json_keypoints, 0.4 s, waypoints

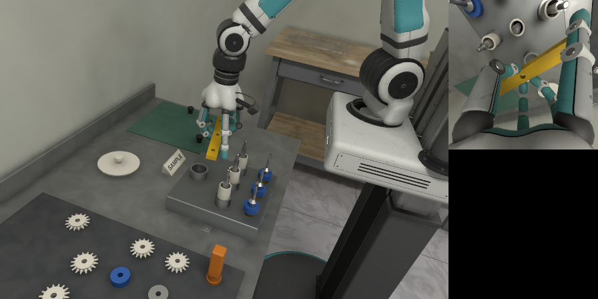R 439 138 191, 1 0 -100, 99 15 1, 24, tips 0 -19 146, 100 -32 140, 12 17 146, -12 17 145, -89 -29 145. Base. Camera 274 879 638, 15 -82 -54, -95 -27 15
{"arm": {"points": [438.6, 138.6, 311.4, 417.6, 134.9, 191.3, 461.1, 141.5, 191.5], "thumb": [0.0, -19.3, 146.2], "index": [99.7, -32.4, 140.2], "middle": [11.7, 16.6, 145.9], "ring": [-11.6, 16.8, 145.4], "little": [-89.1, -28.6, 145.0]}, "base": [0.0, 0.0, 0.000]}

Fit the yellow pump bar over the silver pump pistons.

{"arm": {"points": [371.6, 159.1, 334.1, 357.1, 160.0, 214.1, 386.6, 158.2, 214.2], "thumb": [0.0, 1.4, 133.7], "index": [99.5, -32.3, 140.6], "middle": [5.5, -1.3, 135.9], "ring": [-6.6, 1.0, 136.6], "little": [-89.2, -28.6, 144.9]}, "base": [0.1, 0.0, 0.000]}
